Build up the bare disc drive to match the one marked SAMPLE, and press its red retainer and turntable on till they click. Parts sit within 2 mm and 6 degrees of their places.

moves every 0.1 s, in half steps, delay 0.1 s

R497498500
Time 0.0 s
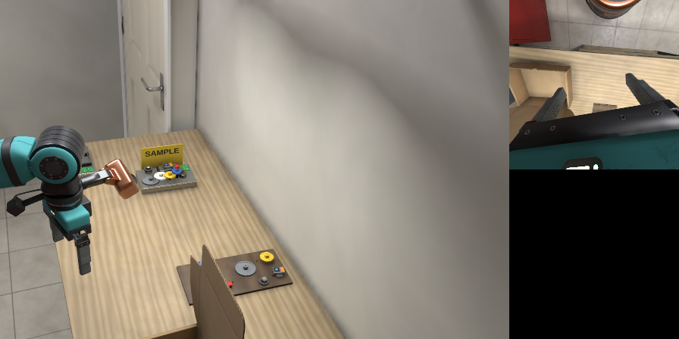C532 R423685453500600500434500575110

B505501500
B516502500
B531504500
B544505500
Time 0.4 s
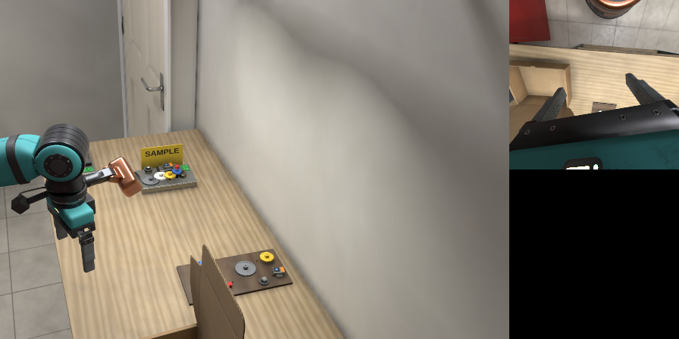C532 R426685456500600500434500575110

B553507500
B556507500
B554507500
B547506501
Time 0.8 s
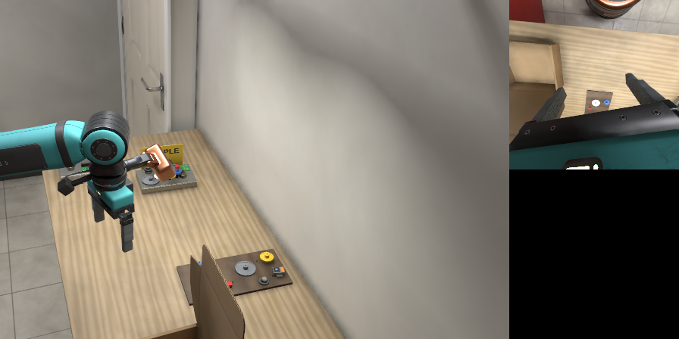C532 R442685474500600500434500575110

B535505501
B520502500
hold
hold
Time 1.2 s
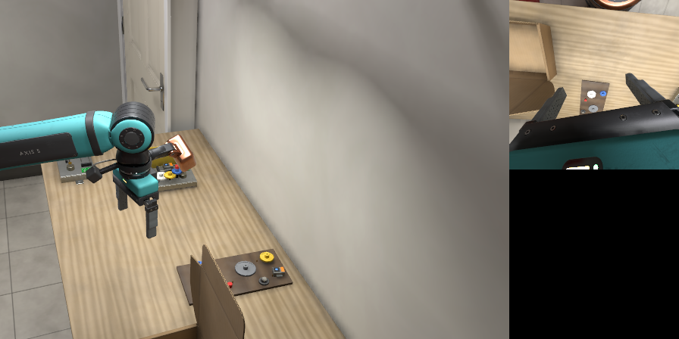C532 R450685483500600500434500575110

hold
hold
R499498502 E499501
E493515
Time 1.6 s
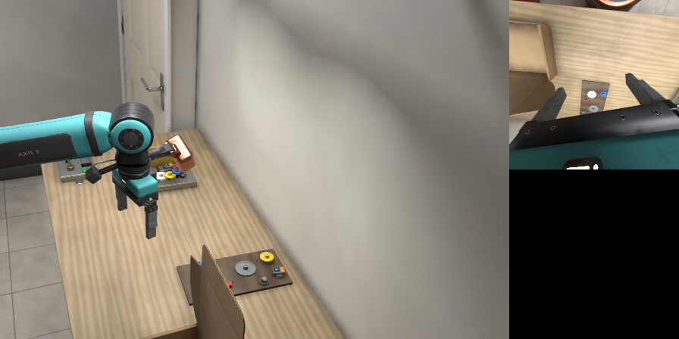C532 R450685483500600500434500575110

E480541
E463575
E447607
E436629
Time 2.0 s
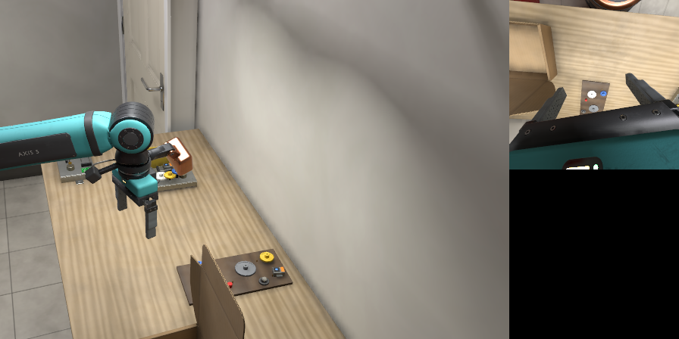C532 R450685483500600500434500575110

E432638
E435632
E445613
E460581
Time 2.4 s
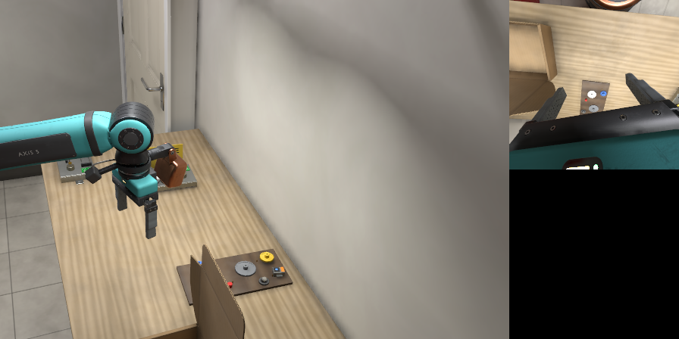C532 R450685483500600500434500575110

hold
hold
hold
hold
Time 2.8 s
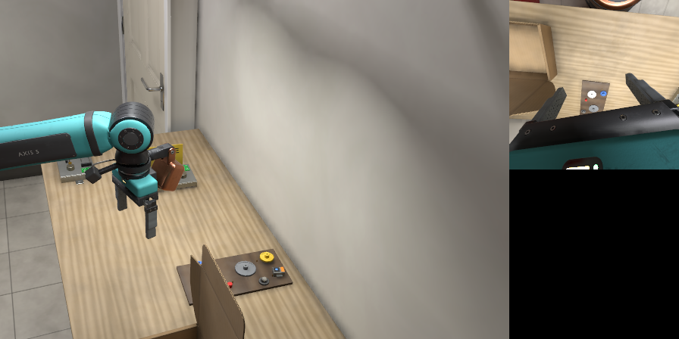C532 R450685483500600500434500575110

hold
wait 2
R515500508501502499460
R535502518504506496460
R570506532507512492460
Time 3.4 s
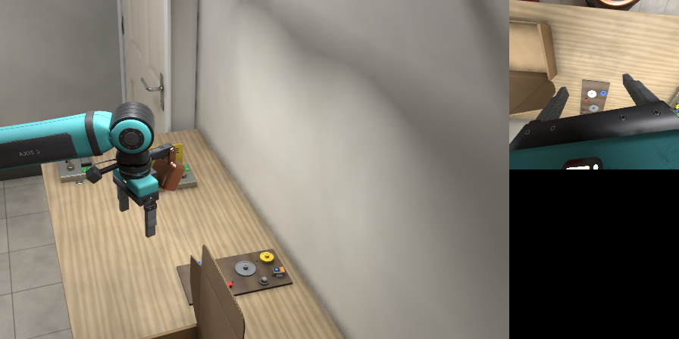C532 R451685483500600500434500575090

R597510544509518489460
R617512550510522485476
R625516555511524483500
R629520557511526481500
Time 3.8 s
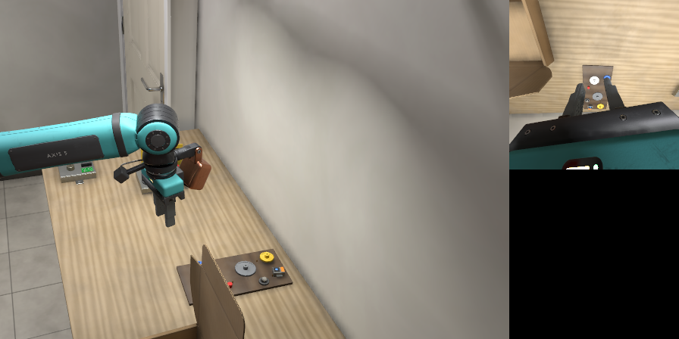C532 R468687490507600505442500582036

R630524557512526479500
R632530557512528477500
R629534556511528476500
R627540555510528476500
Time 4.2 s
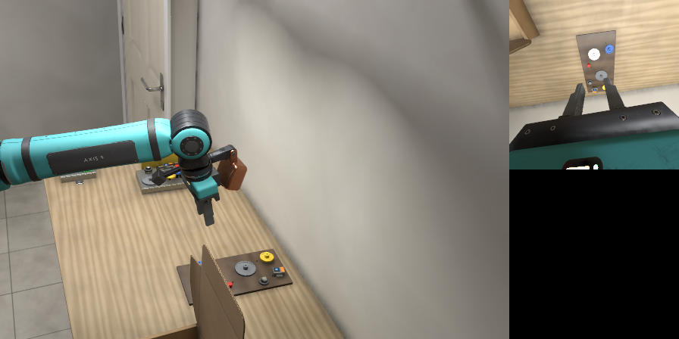C532 R490691500519598509456500590036

R625548554509528476500
R620556550508528475500
R615568547507528475500
R602582542506526477500
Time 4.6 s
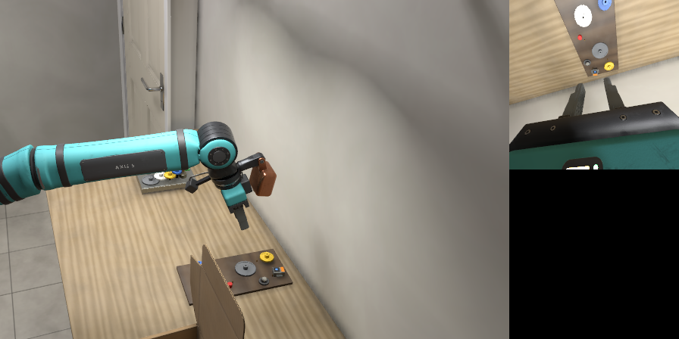C532 R511700508532594510471500596036

R590596536505526476500
R568604526505524479500
R547604518504520480500
R525586510502514486500
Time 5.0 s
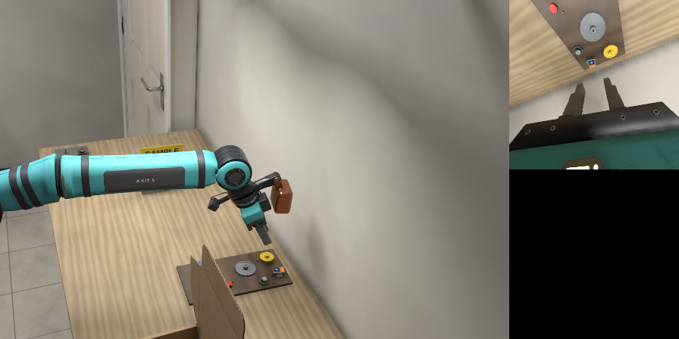C532 R526717514545589507486500599036

R509564505501508490500
R500538502
R498522500
R496510500
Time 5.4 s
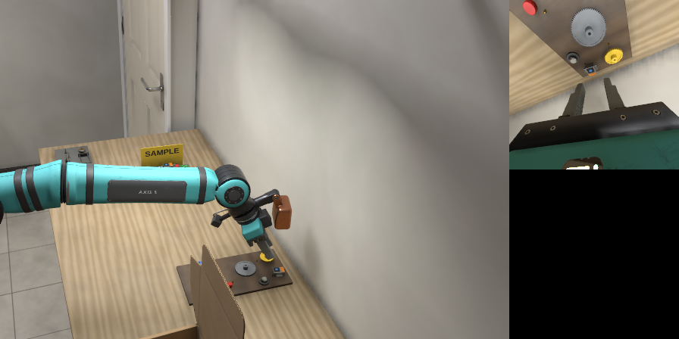C532 R529728515549587505490500600036

hold
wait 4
R496496500
R496494500
hold
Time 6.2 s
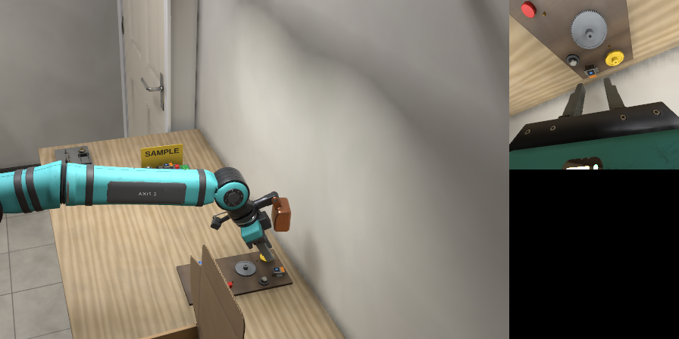C532 R528729515550587505490500600036

R496494500
hold
hold
R504510498500496500500
R512524497500492500500
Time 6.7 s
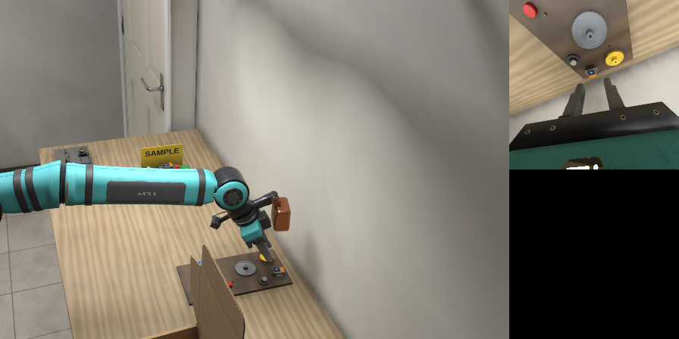C532 R528728515550587505490500600036

R517534496500490500500
R517530494498490498500
R511522495
R507514497500496500500
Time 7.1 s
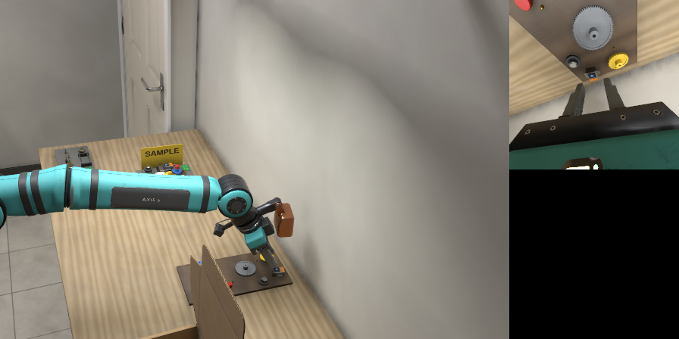C532 R531733514549587507486500599036

R502508498500498500500
R500502500500498500500
R498498500
hold
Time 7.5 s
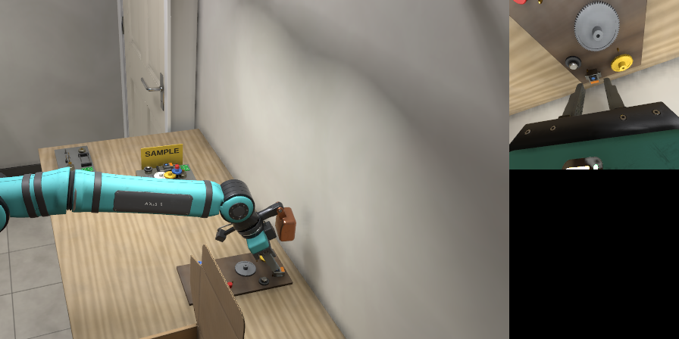C532 R532736514549587508484500599036

hold
R506506501
R514516502
R518522503
R518524503
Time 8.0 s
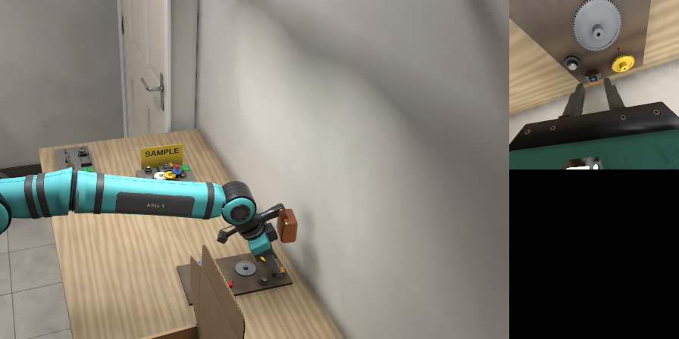C532 R534737514549587508483500599036

R512518502
R508514501
R504508501
hold
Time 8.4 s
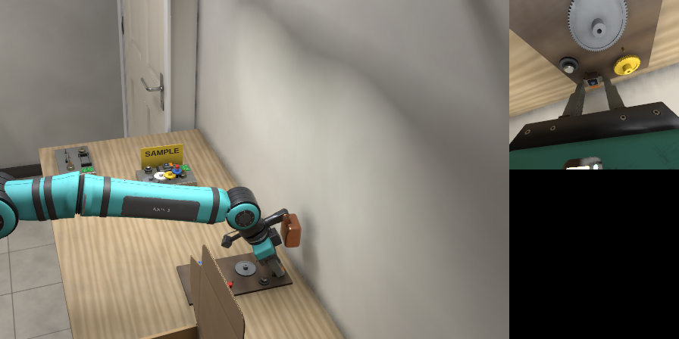C532 R536741515549587508483500599036

hold
R498498500500500500464
hold
hold
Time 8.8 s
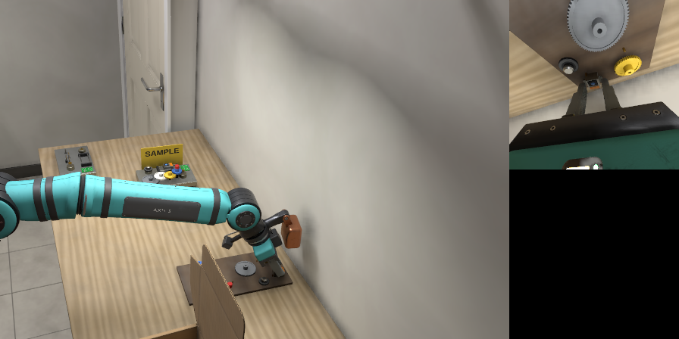C532 R536742514549587508483500599022

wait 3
R498478502
R498454502500502500500
R491418503500506500500
R485392508500512500500
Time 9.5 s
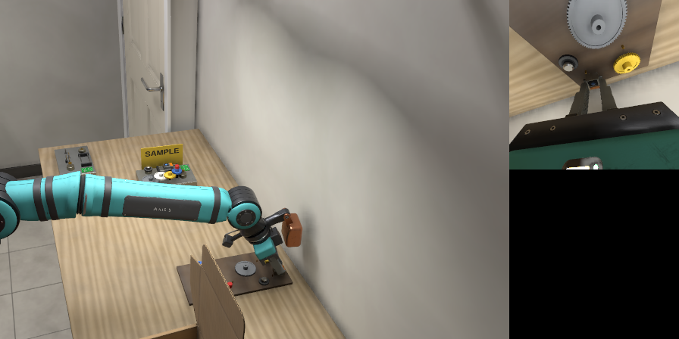C532 R537739515549587508484500599021

R469378517500518500500
R453378532500520498500
R432392549500522498500
R413410561500522500500
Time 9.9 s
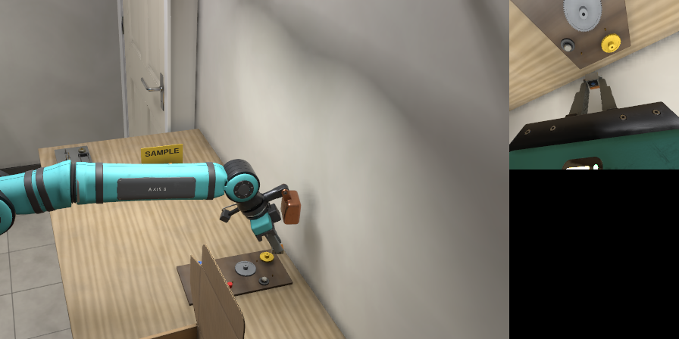C532 R533721517550587504492500600021

R398438571500524500500
R391460576500524500500
R386478580500524500500
R384488581500524500500
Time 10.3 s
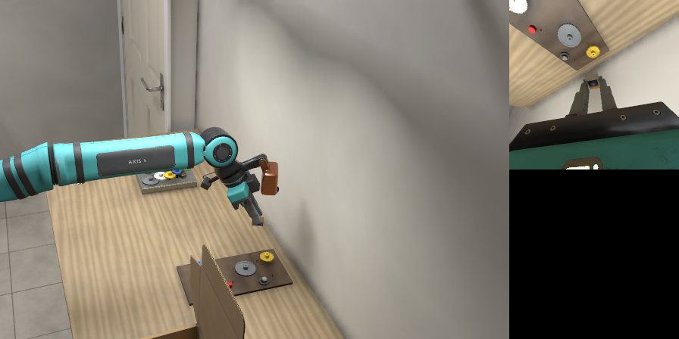C532 R518709528550586497506500600021

R383496581500526502500
R383498582500526502500
R382498583500526502500
R382496582500526500500
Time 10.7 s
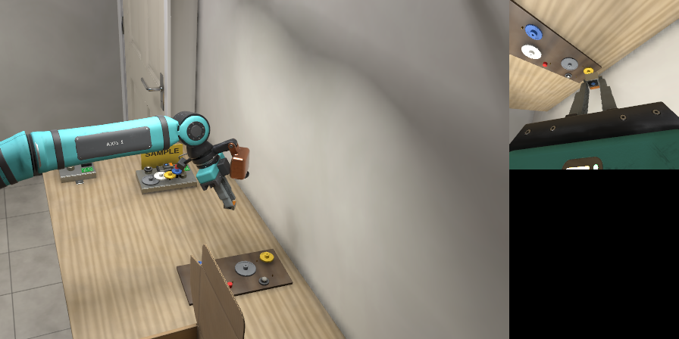C532 R498708542549586490520500598021

R382496581500528500500
R382498582500528500500
R382498582501528502500
R383498581501528502500
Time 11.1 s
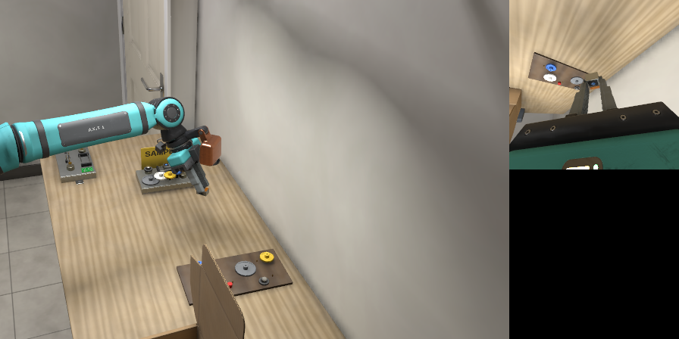C532 R479708556547586482536500593021

R382498581501528502500
R381498581501528502500
R383498582499528503500
R383498582499528503500
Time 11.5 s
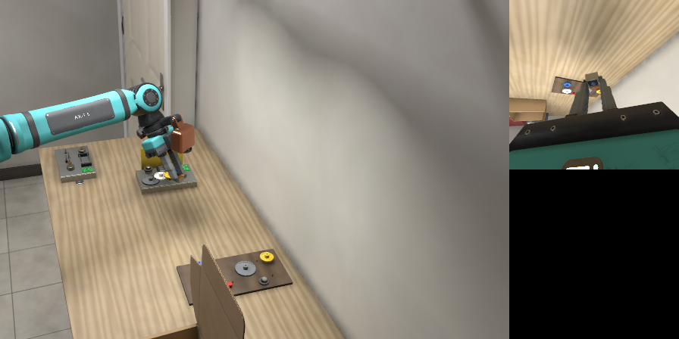C532 R459708570544586475550500586021

R384500582499528503500
R382500583501526502500
R382498583501526502500
R381498582501526502500
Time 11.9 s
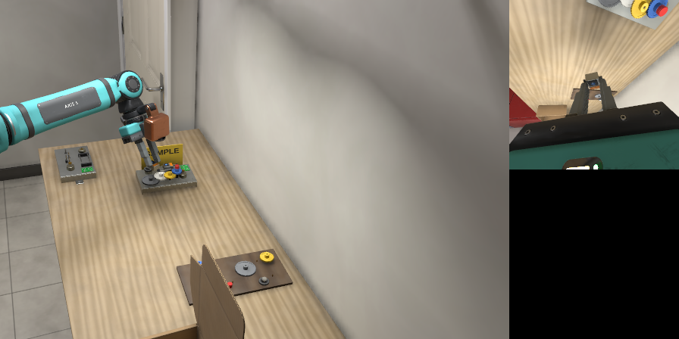C532 R440708583539586468564500577021

R383498582500526503500
R384498581499526501500
R384500583499526501500
R383500583500526503500
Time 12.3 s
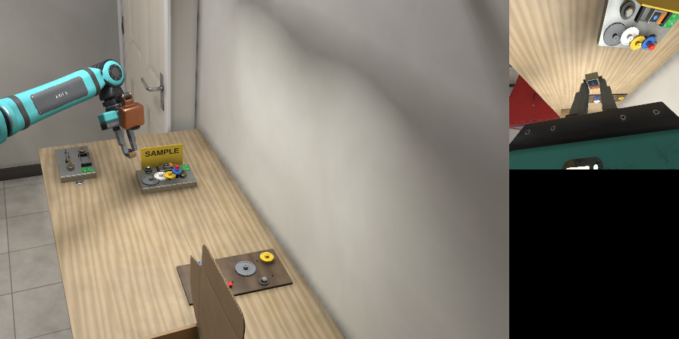C532 R420708597534586462575500567021

R383500582500524503500
R384500582500524503500
R383502581502522501500
R384508581502522501500
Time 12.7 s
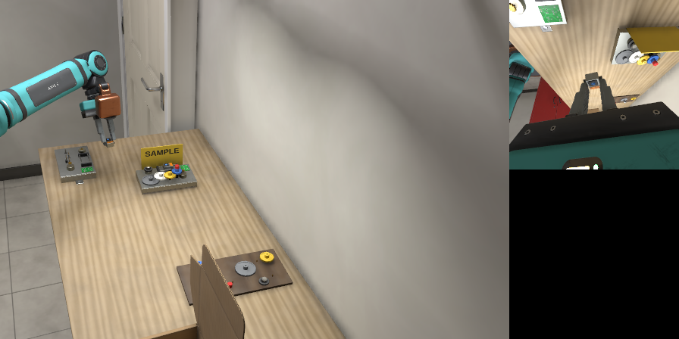C532 R401708612528586458583500555021

R392516577501520503500
R404526567501518503500
R433534548501514503500
R460536527
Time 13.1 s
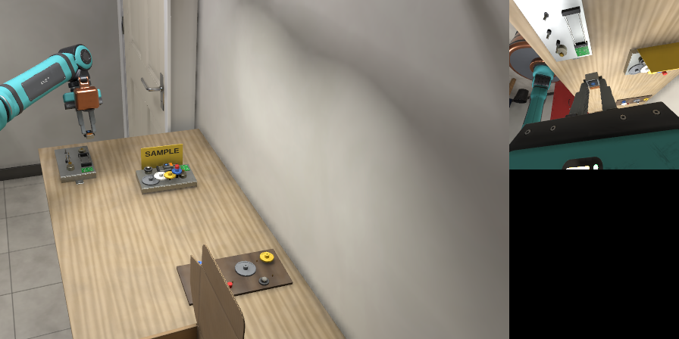C532 R382711625523586455589499545021

R484530510
R495520502
R498510499
hold
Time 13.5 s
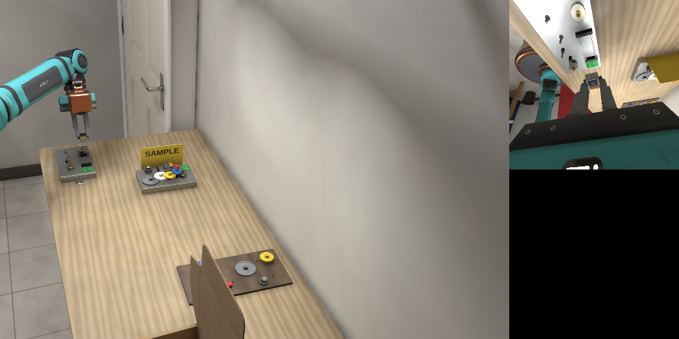C532 R377716629521586454591500542021

hold
hold
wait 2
R502498495
hold
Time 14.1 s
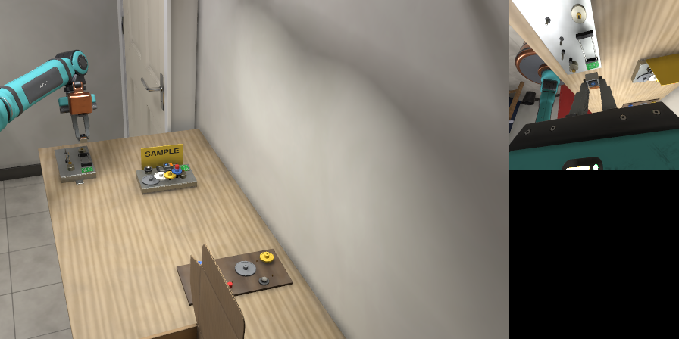C532 R377717629521587454591500542021

R503498495
hold
hold
R498512499500502500500
R497532501
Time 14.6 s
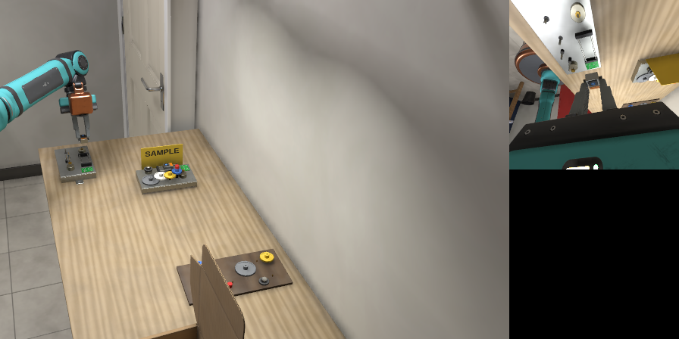C532 R378717628521587454591500542021

R496556505
R495568506
R494562504
R495548502
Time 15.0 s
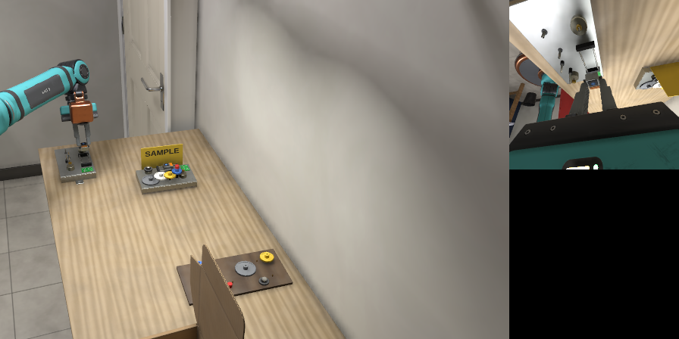C532 R377727630520586454591500541021

R498530499
R499518497500502500500
hold
hold
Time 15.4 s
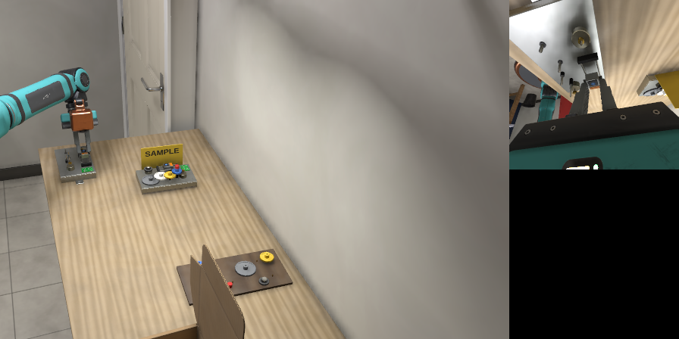C532 R377732630520586454591500540021

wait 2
R501500498
R501502498
R501506498
R501506498
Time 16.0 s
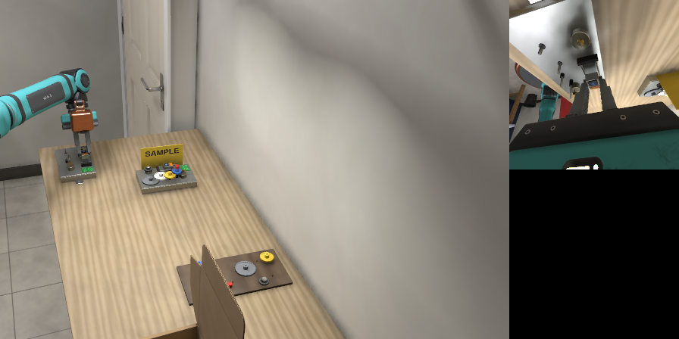C532 R377733630520586454592500540021

R499508497
R499508497
R499508497
R499508497
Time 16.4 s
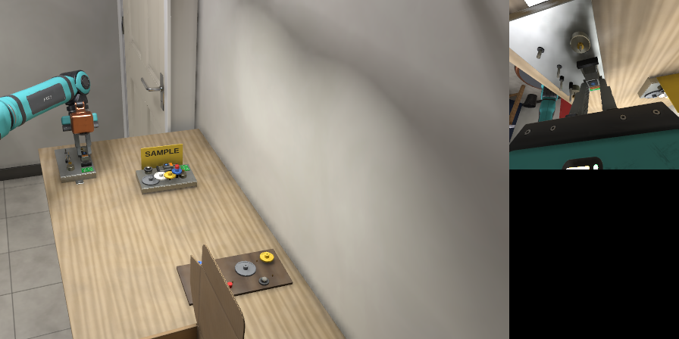C532 R377735630520586454592500540021

hold
hold
hold
R501498498500498500510
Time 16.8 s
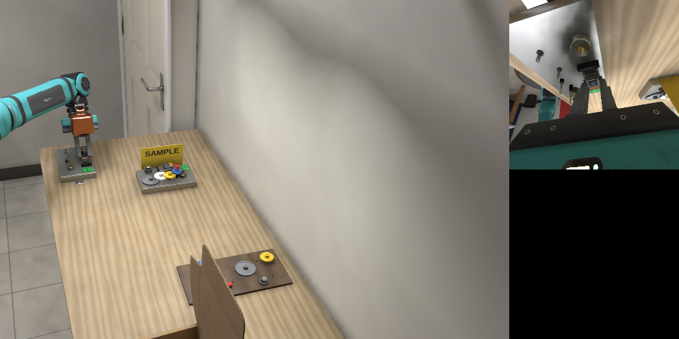C532 R377736630520586454592500540021

R501496498500498500508
hold
hold
hold
hold
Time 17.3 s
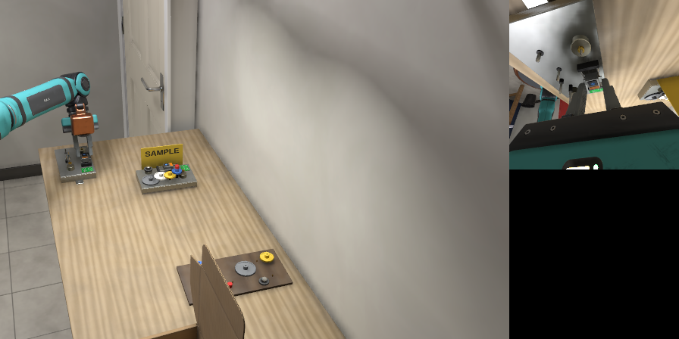C532 R377736630520586454591500541029

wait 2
R500480496
R506462492502500501500
R528448473504500502500
R555448450505500502500
R579460430507500503500
